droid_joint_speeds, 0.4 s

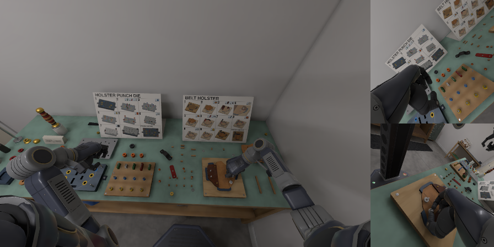R joints 52 37 -69 58 71 -90 -113, 414 -233 24, 0 0 -100, -36 93 0, 3, tips 18 33 107, 18 58 108, 6 44 64, -10 43 57, -22 42 52. L joints 67 12 -20 118 36 -103 -40, 363 368 229, 0 0 -100, -98 19 0, 11, tips 17 -29 106, 17 -65 108, 6 -44 74, -10 -40 66, -22 -39 59. Torso joints 728. Base. Head 3 48. Camera 112 4 768, 67 3 -74, 5 -100 0

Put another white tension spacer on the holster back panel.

[0.00, 0.00, 0.00, -0.01, 0.00, 0.00, -0.01, 1.00, -0.001, -0.003, 0.001, -0.002, 0.003, 0.001, 0.000, 0.000, 0.000, 0.000, 0.000, 0.000, 0.000, 0.000, 0.000, 0.00, 0.00, 0.00, 0.00, 0.00, 0.00, 0.00, 0.89, 0.000, 0.000, 0.000, 0.000, 0.000, 0.000, 0.000, 0.000, 0.000, 0.000, 0.000, 0.000, 0.000, 0.000, 0.000, 0.000, 0.000, 0.000, 0.000, 0.00, 0.00]
